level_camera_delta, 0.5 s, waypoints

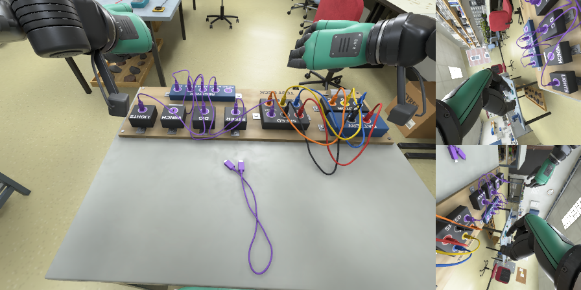R 182 213 403, -2 57 82, -100 -4 1, 13, tips 15 27 124, 15 67 126, 7 43 74, -10 40 66, -22 39 59. L -193 193 401, -56 57 60, -74 -3 -67, 13, tips 15 -27 124, 15 -67 125, 6 -44 74, -10 -40 66, -22 -39 60. Base. Head 0 40. Camera 399, 0 77 64, 100 0 0

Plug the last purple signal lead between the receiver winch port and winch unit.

R500500499500500500499t500500500i499500500m500500499r500500500l501500499 L500500499500500500501t500500500i500500500m500500500r500500500l501500499 B412505501 E501500
